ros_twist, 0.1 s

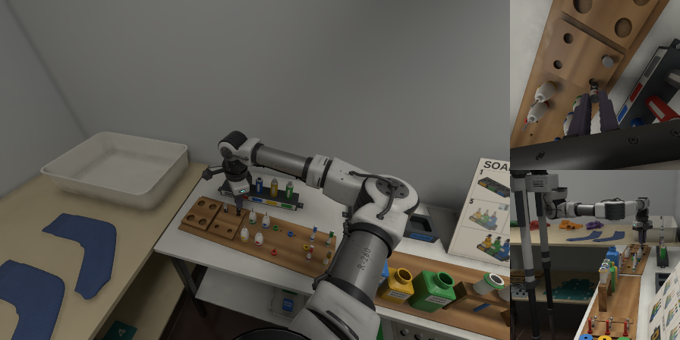R 705 160 887, 1 0 -100, 85 52 1, 12. Base. Camera 253 16 1428, 75 15 -65, 19 -98 0

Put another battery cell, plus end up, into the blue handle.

twist: {linear: {x: 0.071, y: -0.032, z: 0.189}, angular: {x: 0.00, y: 0.00, z: 0.00}}
gripper: {position: 0.000}
cmd_vel: {linear: {x: 0.000, y: 0.000}, angular: {z: 0.00}}
